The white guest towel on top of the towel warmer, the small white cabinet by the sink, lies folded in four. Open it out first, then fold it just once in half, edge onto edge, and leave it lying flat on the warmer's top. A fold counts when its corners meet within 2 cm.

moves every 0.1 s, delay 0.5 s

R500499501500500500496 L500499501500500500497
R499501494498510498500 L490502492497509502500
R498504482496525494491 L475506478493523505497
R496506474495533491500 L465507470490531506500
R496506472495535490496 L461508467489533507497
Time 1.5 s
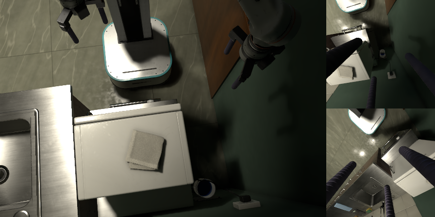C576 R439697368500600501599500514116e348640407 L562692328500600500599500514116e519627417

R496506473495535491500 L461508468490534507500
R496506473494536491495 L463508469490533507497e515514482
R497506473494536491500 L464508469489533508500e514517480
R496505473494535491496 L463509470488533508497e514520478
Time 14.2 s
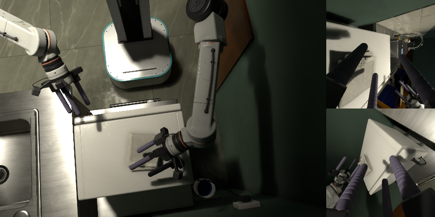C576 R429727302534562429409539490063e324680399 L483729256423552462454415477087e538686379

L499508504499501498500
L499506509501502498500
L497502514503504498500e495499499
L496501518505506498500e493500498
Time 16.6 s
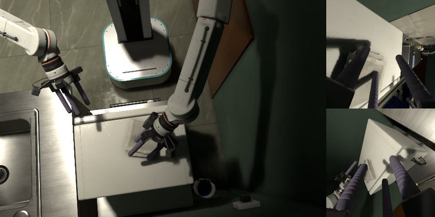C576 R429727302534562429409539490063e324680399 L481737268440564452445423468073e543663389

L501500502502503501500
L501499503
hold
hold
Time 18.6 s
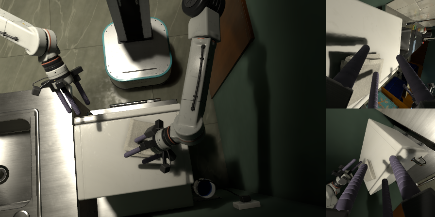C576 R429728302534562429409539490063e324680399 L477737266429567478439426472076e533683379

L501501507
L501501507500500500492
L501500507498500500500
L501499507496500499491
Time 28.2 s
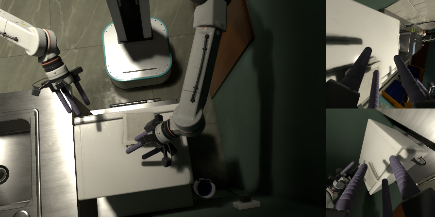C576 R429727302534562429409539490063e324680399 L478733269432567471438426474063e539671384

L501511502505500502500
L501508502503500501500
L501504502503500501500
L501502502503500501493
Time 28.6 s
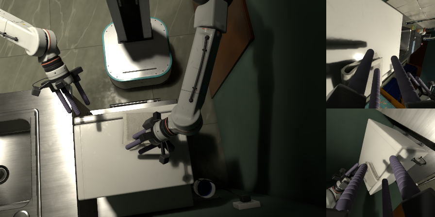C576 R429728302534562429409539490063e324680399 L476737273430567475440426470048e540671384

L501502504503500501500
L501502505502500501487
L501502505502500501500
L500501505502500501493
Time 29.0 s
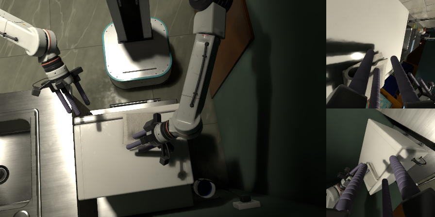C576 R429728302534562429409539490063e324680399 L476742274428566480442426465048e539677382

L500501506502500501500
L501500505
hold
L501500503498501499496
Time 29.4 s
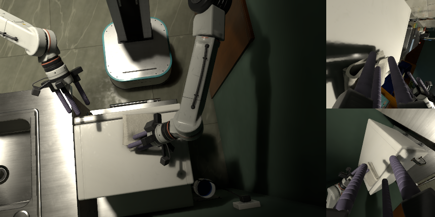C576 R429727302534562429409539490063e324680399 L476743275427566483444427462034e539678381

L501500504494501498500
L501499504492500497495
L501499504492499496500
L501499504493500497494
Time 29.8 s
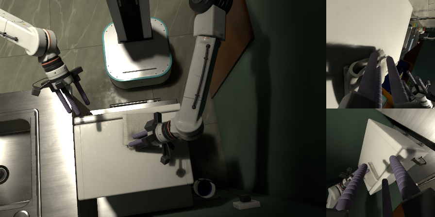C576 R429727302534562429409539490063e324680399 L476743276426565484445427460027e540678382

L501499504494500497500
L501500504495500498493
L501500504497500499493
L501499503499500499495
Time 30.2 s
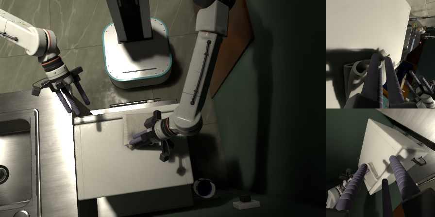C576 R429727302534562429409539490063e324680399 L476743277429566477441426467019e542673384

L500500503500500499495
L500500502500500500495
hold
L501498502
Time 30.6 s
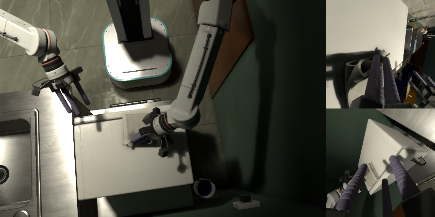C576 R429727302534562429409539490063e324680399 L476743278430566473439425473010e545669387

L500492504499500500500
L500486506
L500482506e496490504
L500482506499500500500
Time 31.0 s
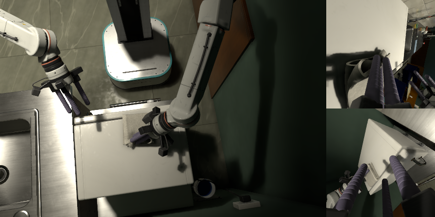C576 R429728302534562429409539490063e324680399 L476743278431567473439426473010e545669387

L499482506
L500484505
L501489503
hold
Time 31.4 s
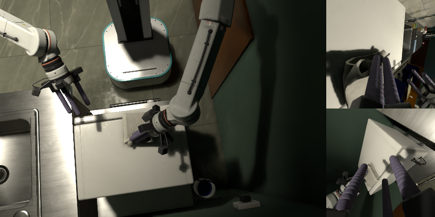C576 R429728302534562429409539490063e324680399 L476739280431567472439425473009e545666388

L501499501499500500500
L501499502
hold
R502499501500499500493 L501497502
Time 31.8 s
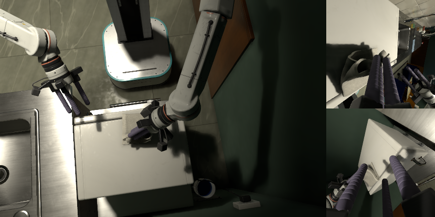C576 R429727302534562429409539490063e324680399 L475732281431567472439425474009e545661391

R510501495500492500500 L502494503
R519504488499485499486 L502490505500500499500
R522505485499483499500 L503488506
R522505485499483499493 L503488506
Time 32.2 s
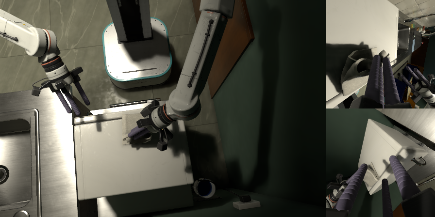C576 R429728302534562429409539490063e324680399 L475732282431566471439425474009e545660391

R521503486498483499500 L503488506
R519503488498484499493 L502489506
R517503489499485499500 L502489506
R517503489499486498500 L502489505
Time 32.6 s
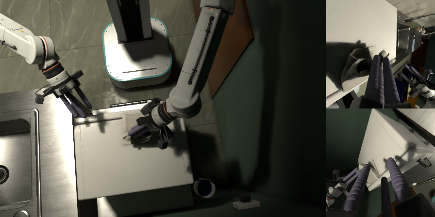C576 R436730297547561436412540474049e327680396 L476728283432567472438426474009e545658393

R518503489498486498493 L502490505
R519505488498487499500
R522506488499489499494
R524507489499493500500
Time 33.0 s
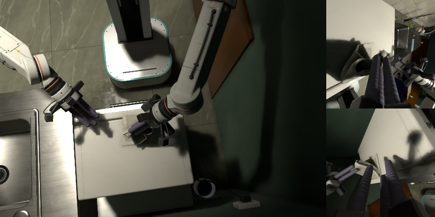C576 R444732291562560449422540453035e332682389 L476724285432567471438426474009e546655395

R524508490499498500494
R524508491
R522507491
R513504495
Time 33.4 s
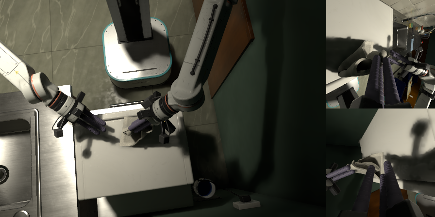C576 R452734285572558461434541438022e338689380 L477722286432567472438426474009e547654396

hold
hold
hold
hold
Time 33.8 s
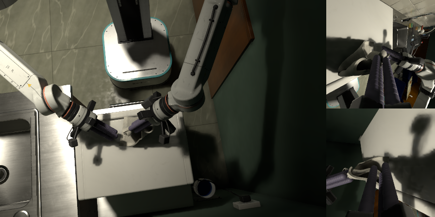C576 R463738280573557463435541436016e347691374 L477721286431567472438426474009e547654396

hold
hold
R502500501
R510501500 L500499502500500500510
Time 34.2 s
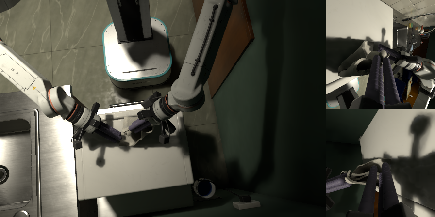C576 R463739279573557462435541436016e348691373 L477721286431567472438426474009e547654396

R518503498
R520504498 L501499501
R517506498 L501499501499500500492
R510507499 L501499501499500500490
R504509501
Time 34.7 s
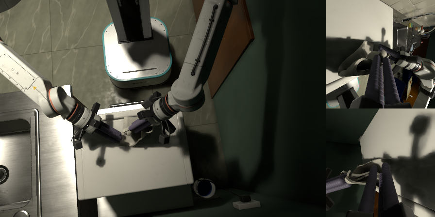C576 R465739279573557462435541436016e349691372 L477722286432567472438426474009e547654396

R501507502 L500499502
R500505502 L499498502
L500494503
L501489503
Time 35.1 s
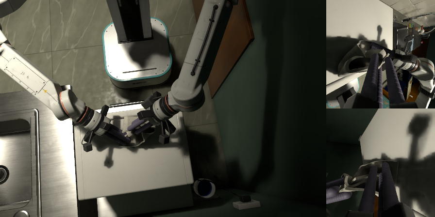C576 R472742277573557462435541436016e354691369 L477722286432567471438426474017e547654396

L501483504
L501479504
L501479504
L501481504
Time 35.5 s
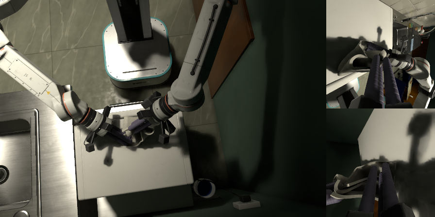C576 R472745277573557462435541436016e355693369 L477721286432567471438426475011e547653397

L501484504
L500486503
L500488502
L500491501
